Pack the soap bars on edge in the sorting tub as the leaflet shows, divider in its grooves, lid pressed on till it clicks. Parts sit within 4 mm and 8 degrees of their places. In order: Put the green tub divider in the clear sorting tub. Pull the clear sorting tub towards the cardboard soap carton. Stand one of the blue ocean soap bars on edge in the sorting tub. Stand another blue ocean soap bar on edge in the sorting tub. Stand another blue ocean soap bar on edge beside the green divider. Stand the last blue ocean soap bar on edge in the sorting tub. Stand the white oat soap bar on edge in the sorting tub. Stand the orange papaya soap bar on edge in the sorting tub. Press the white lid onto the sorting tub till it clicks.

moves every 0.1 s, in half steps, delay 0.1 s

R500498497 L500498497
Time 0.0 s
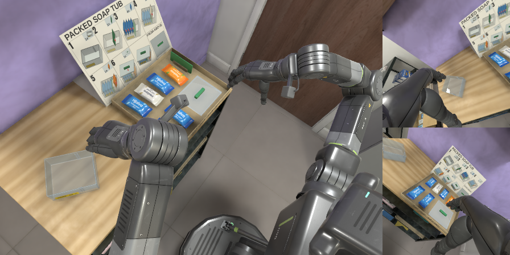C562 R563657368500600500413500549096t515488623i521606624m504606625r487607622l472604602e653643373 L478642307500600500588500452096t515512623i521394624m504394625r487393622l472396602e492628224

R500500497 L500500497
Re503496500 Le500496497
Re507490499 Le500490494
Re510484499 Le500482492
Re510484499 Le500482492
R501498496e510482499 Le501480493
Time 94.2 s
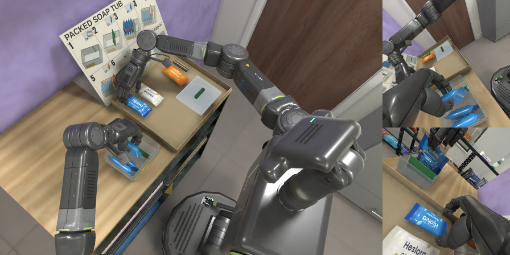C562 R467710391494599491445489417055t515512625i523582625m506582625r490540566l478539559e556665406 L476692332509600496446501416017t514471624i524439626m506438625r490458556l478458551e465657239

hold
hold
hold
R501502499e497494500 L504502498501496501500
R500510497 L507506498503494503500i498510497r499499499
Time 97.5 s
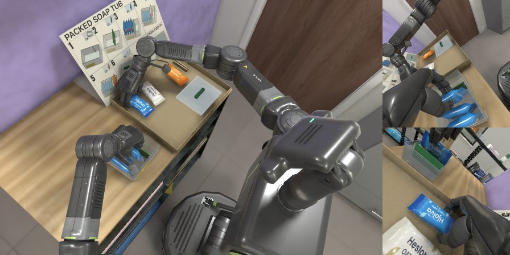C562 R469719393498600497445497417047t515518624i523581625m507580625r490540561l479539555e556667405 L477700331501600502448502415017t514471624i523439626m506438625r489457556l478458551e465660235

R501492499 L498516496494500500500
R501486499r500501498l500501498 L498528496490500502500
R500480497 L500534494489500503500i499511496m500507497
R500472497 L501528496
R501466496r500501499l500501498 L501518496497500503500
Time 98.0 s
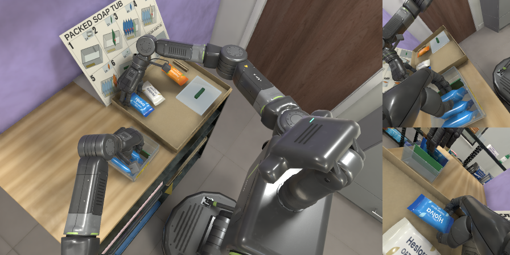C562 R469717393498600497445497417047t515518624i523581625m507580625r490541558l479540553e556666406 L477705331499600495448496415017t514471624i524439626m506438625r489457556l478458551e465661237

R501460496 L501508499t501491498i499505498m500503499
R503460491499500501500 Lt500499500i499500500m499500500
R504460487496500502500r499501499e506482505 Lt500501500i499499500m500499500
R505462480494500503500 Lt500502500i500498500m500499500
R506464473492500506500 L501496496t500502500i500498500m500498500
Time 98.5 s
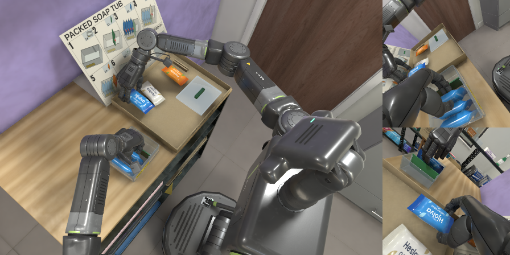C562 R469708392497600496445495417047t515518624i523581625m507580625r490542557l478541551e557663407 L477706331498600495448495415020t514472624i523438626m506437626r489457556l478458551e465661237

R509468464490502507500 L501484496t500503500i500497500m500497500e499486499
R510472457486502509500 L501466496506502497500t500507500i500493500m500494499r500502504l501502502
R513474451485502510500 L501450496511502494500t501504500r500501504l500501503
R512476449485502510500 L500450494517502488500t501501500i500496500r500502507l501502506
R514476447485502510500 L500458494525502482500m500499500l500501504
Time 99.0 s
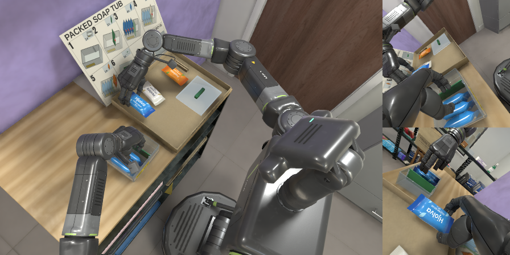C562 R471702383490599486445483418047t515518624i523581625m507580625r490542556l478541551e562663409 L477700331501600499447499415032t514478624i523431626m506431625r490458559l478459553e465659236

R512476449485502510500 L498468496530502479500r500500504
R512476449482502511500 L497472494535502478500r500500502l500500502
R512474449482502511500 L500472494535502478500r500500502
R512476449483500512500 L500474494535502478500
R512476449485500510500 L501474496535504478500r500500502l501500501e512542476
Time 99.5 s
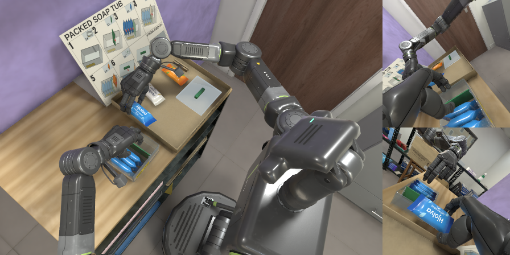C562 R473696370481595474446468423047t515518624i523581625m507580625r490542556l478541551e569666411 L477693331518595524448530420031t515476624i523430626m506430625r490459564l478460558e466667228

R511478450485502510500 L498474496533504476500l501500501
R511478450485502510500 L498474496533504476500r500501501
R512478449483502512500e517508502 L498476496533502476500l500501501
R513478451485502510500 L501476496535502478500
R511478453485502510500 L501476496535502478500
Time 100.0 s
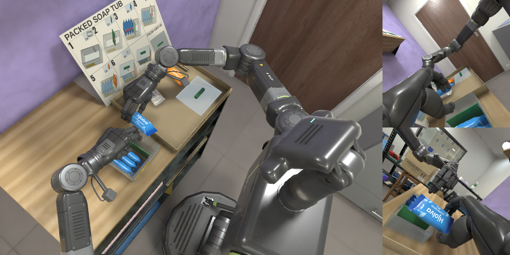C562 R475691358473588462448453428047t515518624i523581625m507580625r490542556l478541551e573668412 L477686331535580548454559434031t515476624i523430626m506430625r490460566l478461559e470678223

R510482457486500509500 L501476496533502479500
R509484464488500507500 L500478497532502478500
R506488473492500506500 L500480497528502482500
R505490480 L501486499521502487500
R504494487497500503500 L500490497514502491500
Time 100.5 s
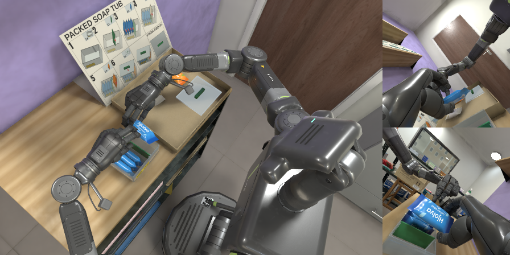C562 R477688350467583455451444433047t515518624i523581625m507580625r490542556l478541551e576671412 L477681331548559565465581452031t515476624i523430626m506430625r490460566l478461560e475690223

hold
R503498497 L501496499
hold
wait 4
L504498498
hold
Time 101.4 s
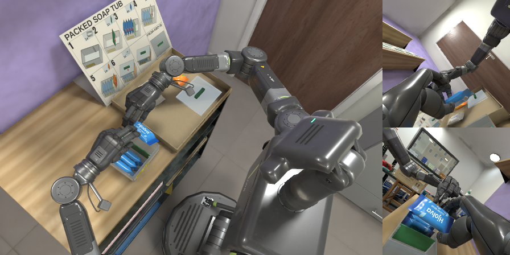C562 R477687349466582454452443434047t515518624i523581625m507580625r490542556l478541551e576671411 L477680332550555567467584456031t515476624i523430626m506430625r490460566l478461560e476693224

hold
hold
L506502503500502500500
L510506510499504501500e495496511
L518514519497508500500e494496521
L521518525494510500500t500497500i500504500m500502500
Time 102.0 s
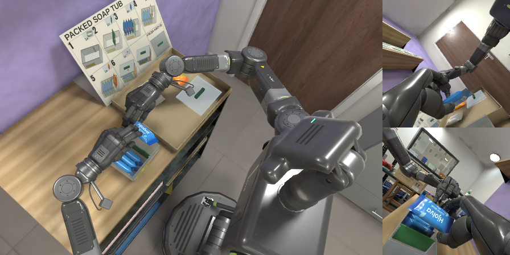C562 R477687349466582454452443434047t515518624i523581625m507580625r490542556l478541551e576671411 L479681333551555566466583456031t515476624i523430626m506430625r490460566l478461560e476693225

L521518522494510500500t500495500i500506500m500504500
L516510515i500506500
L510506507t500496500i500506499m500504500
Lt500496500i500506499m500504500
Lt500501500i500501500m500504500
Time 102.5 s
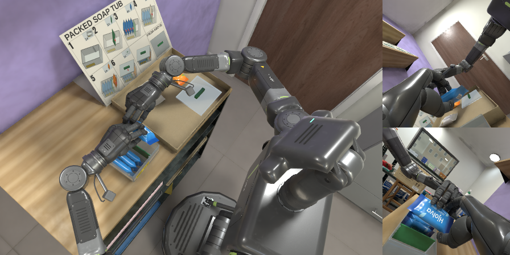C562 R477687349466582454452443434047t515518624i523581625m507580625r490542556l478541551e576671412 L482684337554557562464582455021t515472624i524437625m506435625r490460566l478461560e475693230

L500498497500502500500m500504500
Lm500504500
Lt501495499i500502499m500501500
Lt501488497i499505498m500503498r500499498l501499498
Lt502482495i499508497m500505497r500500497
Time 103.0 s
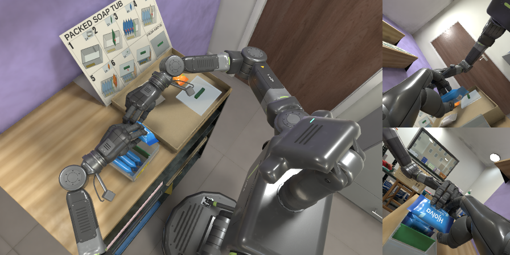C562 R477687349466582454452443434047t515518624i523581625m507580625r490542556l478541551e576671412 L482684337555557561464582456020t515473624i524438625m506438626r490460566l478461560e475693231

Lt502482495i499509498m499507497l501499497
R501496499t501509499i500496500m499496500 L503496497r500500497
R501492499t499500500i501500500m500499500 L501492499t501483495r500500497l501500498
R500490497t500499500i500501500m500501500 L501490499m500507497l500500498
R500490497t500499500i500502500m500502500 L501490499r500500497l500500498
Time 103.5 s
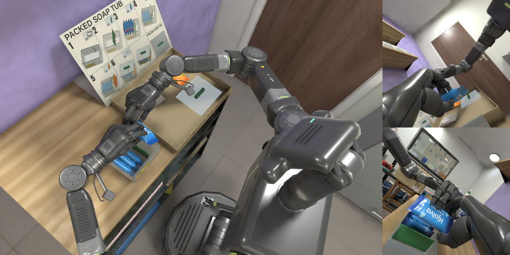C562 R477687349466582454452443434049t515517625i524582625m507580625r490542556l478541551e576671412 L482684337555557561464582456017t515471624i524439626m506438625r490460562l479460556e475692231

R501490496t500499500i499503500m500503500 L503490497
R503490497t500498500i500504500m500503500 L503490497r500499497l500499498
R504486501m500501500 L498494493
R507482510i500503500m500499500 L491502486499498501500
R511480527503502497500m500498500 L485508481494498503500r500499498l500499498
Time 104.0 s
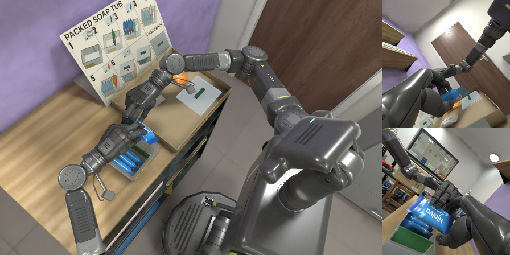C562 R478685349466582454452443434055t515514625i524585625m507583625r490542556l478541551e576670412 L482683337555557561464582456017t515471624i524439626m506438625r490459558l478459553e475692231

R513484548507504493500i500499500e517472508 L484512476488496507500
R511494568514506488500t500497500i500497500r500500502l501498502 L487510479481496512500
R508512585518508484500i500496500r500499506l501498505 L490506485474494516500
R505526595523508481500t500498500r500500505l500499504 L494504492468492519500i498509497r500499499
R503534602523508478500r500499503l500499503 L493502496465492520500
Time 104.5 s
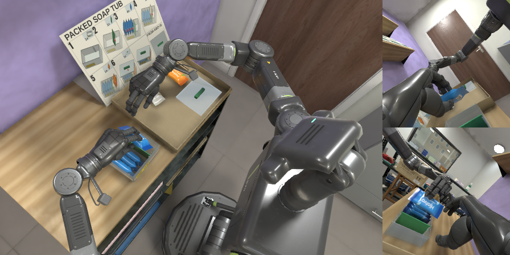C562 R480684364472588463444453431055t515512625i523583625m507582625r490541560l479539554e580665413 L478686332547570554459571443017t515471624i524439626m506438625r490459557l478458551e473687226

R502532600525508479500r500500502l500500503 L496502496467492521500e476440494
R502534600523510481500r500500502 L496504496468492519500
R503532599523510481500r500500502l500501503e486480500 L497510494472492518500
R503532599525508479500r500500502l501500502 L498520496478494512500
R502534595523508481500r500500502 L498528496486496509500
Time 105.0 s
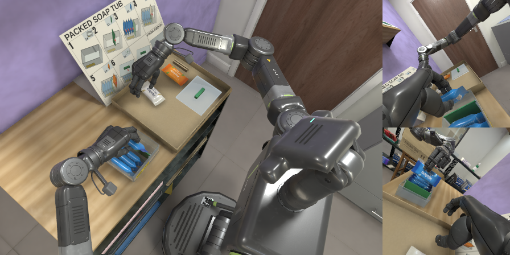C562 R481693390485597482433477429055t515512625i523582625m507582625r490541564l478540558e578662414 L477689331532588535454547424017t515471624i523439626m506438625r490458556l478458551e468674225

R500540588522508482500r500500502 L500530497
R502544571518508484500r500499501l500500501 L500520497
R502552548512504490500r500499501 L503510497
R502552524508502494500
R503546508
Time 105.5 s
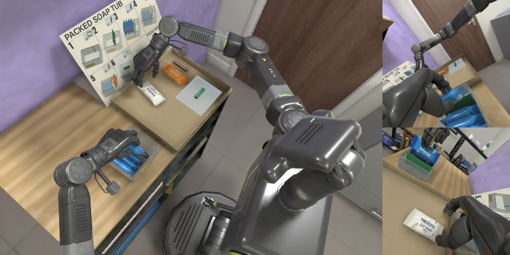C562 R481705408497600496428495431055t515512625i523582625m507582625r490540566l478539560e573661413 L476694331529590532454543422017t515471624i523439626m506438625r490458556l478458551e468674225

R501526499 L500496497
R500512497
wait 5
R501496496
hold
hold
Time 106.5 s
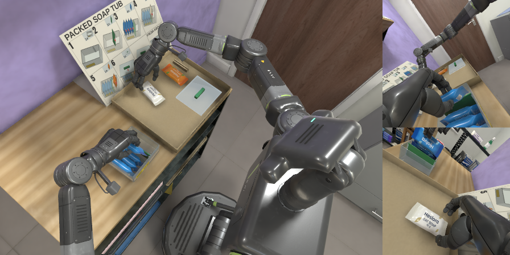C562 R481710409498600498428497431055t515512625i523582625m507582625r490540566l478539560e573663412 L476694331529590532454543422017t515471624i523439626m506438625r490458556l478458551e468674225

hold
R500504497 L501504499500500497500
R501514496 L501508499503498494500
R501528496e497506500 L500514497
R500536497t500502500i500497500m500497500 L500514497t502484496r500499500
R500534497t500504500i500495500m500495500 L499510499
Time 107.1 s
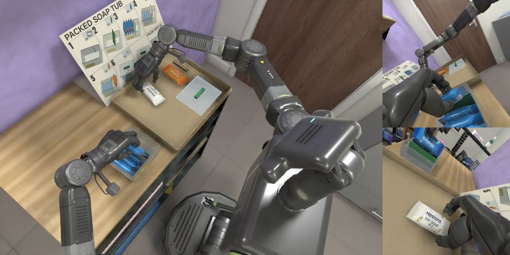C562 R481714408498600498428497431055t515512625i523582625m507582625r490540566l478539560e573664412 L476696331531589533456544422017t515471624i523439626m506438625r490458556l478458551e469676225

R500526497t500505500 L497504500
Rt500504500i500495500m500495500 L500504497503500506500e500496497
Ri500499500m500499500 L503506494506500508500
R503500497t501510499i500496500m500496499r500500498l501500498 L504506490506500508500
Rt501517497i499493499m499493498r500500497 L502506489502500507500
